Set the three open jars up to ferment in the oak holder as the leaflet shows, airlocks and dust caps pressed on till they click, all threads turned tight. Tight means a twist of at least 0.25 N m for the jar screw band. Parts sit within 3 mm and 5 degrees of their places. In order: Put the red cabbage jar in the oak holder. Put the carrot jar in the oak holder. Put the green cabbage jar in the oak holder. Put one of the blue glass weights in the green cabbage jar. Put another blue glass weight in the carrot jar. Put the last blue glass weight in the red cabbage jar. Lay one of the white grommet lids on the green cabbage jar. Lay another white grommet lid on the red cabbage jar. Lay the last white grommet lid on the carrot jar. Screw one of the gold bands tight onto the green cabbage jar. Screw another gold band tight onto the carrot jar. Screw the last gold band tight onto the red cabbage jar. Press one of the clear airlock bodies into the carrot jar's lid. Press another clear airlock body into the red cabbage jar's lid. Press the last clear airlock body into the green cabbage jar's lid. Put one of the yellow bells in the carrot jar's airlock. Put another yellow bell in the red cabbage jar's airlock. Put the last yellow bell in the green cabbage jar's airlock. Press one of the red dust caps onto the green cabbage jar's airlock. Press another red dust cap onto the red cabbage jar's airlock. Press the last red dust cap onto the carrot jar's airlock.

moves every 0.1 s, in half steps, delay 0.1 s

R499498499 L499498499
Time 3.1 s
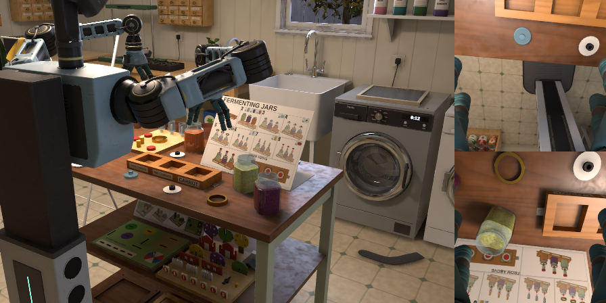C520 R487606604500600500412500548112t519434631i519566631m481566631r481434631e517546534 L419587650500600500588500453112t519566631i519434631m481434631r481566631e346545632

B500500497
B502501489
B503501479
L500500497 B505501468
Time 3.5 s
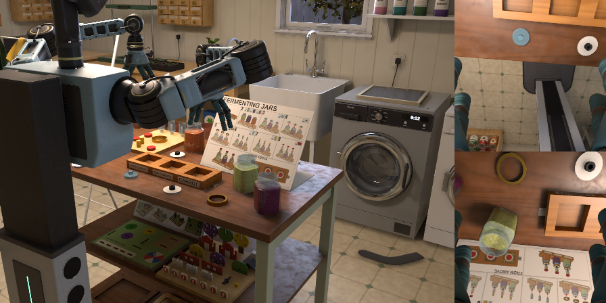C520 R488606603500600500413500549112t519434631i519566631m481566631r481434631e517546533 L422587650500600500587500451112t519566631i519434631m481434631r481566631e347545633

B506502457
R501500496 B508502448
B509502440
B510503433
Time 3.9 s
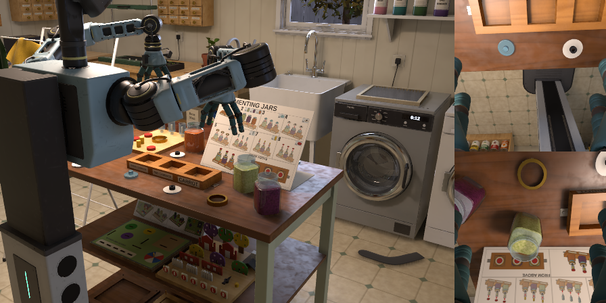C520 R499606593500600500420500561112t519434631i519566631m481566631r481434631e518546521 L439587649500600500580500440112t519566631i519434631m481434631r481566631e361545641

B511503427
B512503423
B512503421
B512503419
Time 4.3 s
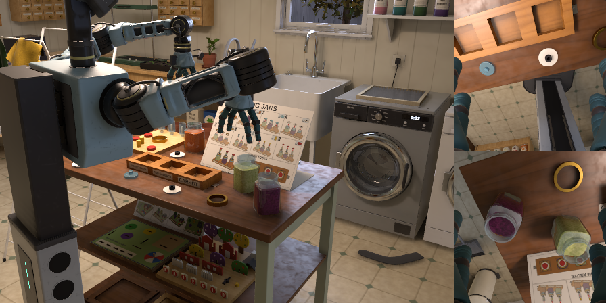C520 R513606573500600500436500576112t519434631i519566631m481566631r481434631e516546500 L466587641500600500565500424112t519566631i519434631m481434631r481566631e388545650

B512503419
B512503421
B511503425
B510503430
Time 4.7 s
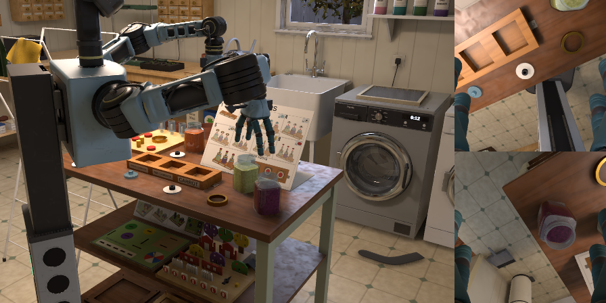C520 R522606549500600500455500589112t519434631i519566631m481566631r481434631e508546477 L493587626500600500545500411112t519566631i519434631m481434631r481566631e419545654

B510503436
B509502444
B507502452
B505502461
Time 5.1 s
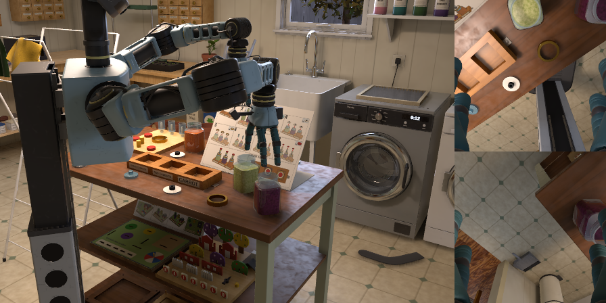C520 R526606530500600500472500596112t519434631i519566631m481566631r481434631e498546460 L511587611500600500528500404112t519566631i519434631m481434631r481566631e445545651

B504501472
B503501483
hold
hold
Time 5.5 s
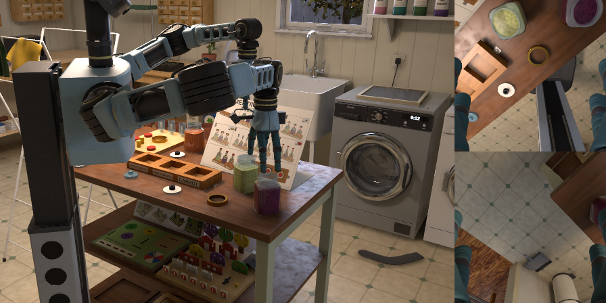C520 R526606522500600500480500598112t519434631i519566631m481566631r481434631e492546453 L518587603500600500521500402112t519566631i519434631m481434631r481566631e456545648

hold
hold
hold
L499500499t500499500i500501500m500501500r500499500
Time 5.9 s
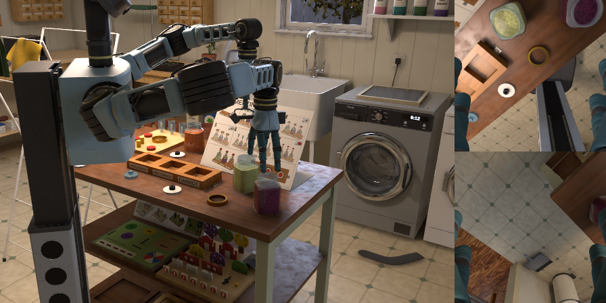C520 R526606522500600500479500598112t519434631i519566631m481566631r481434631e492546454 L517587604500600500521500402112t519566631i519434631m481434631r481566631e456545648

L503508494t500495500i500505500m500505500r500495500
L507520487
L517542475t500495500i500505500m500505500r500495500
L526562463500498500500t500495500i500505500m500505500r500495500
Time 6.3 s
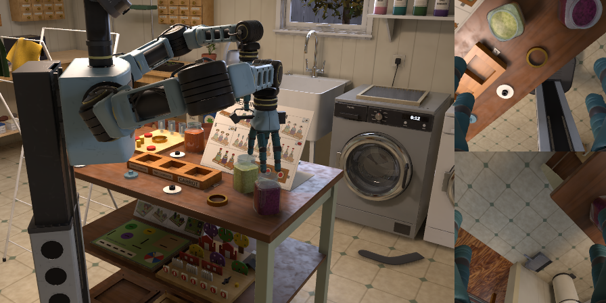C520 R526606522500600500479500598112t519434631i519566631m481566631r481434631e492546454 L519589602500600500521500402107t519561631i519438631m481438631r481562631e457545648

L533578454t500497501i500504501m500504501r500496501
L539586448500496500500t500488502i500518503m500518503r500482503
L541592445500496497500t500496500i500506501m500506501r500494501
L541592445500496497500t500490501i500515502m500515502r500485502
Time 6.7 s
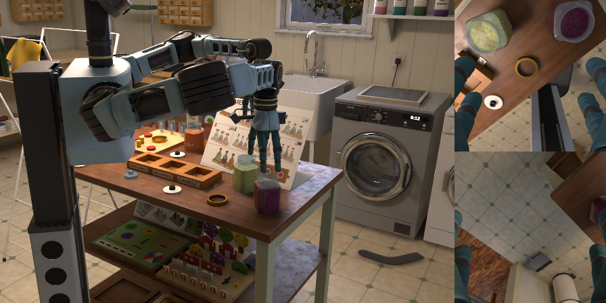C520 R526606522500600500479500598112t519434631i519566631m481566631r481434631e492546454 L525603594499600500523501403088t519553633i519449633m481449633r481551633e464550642

L541592445500496497500t500506499i500492498m500492498r500508498
L540590447t500506499
L534580452
L529568461500498497500
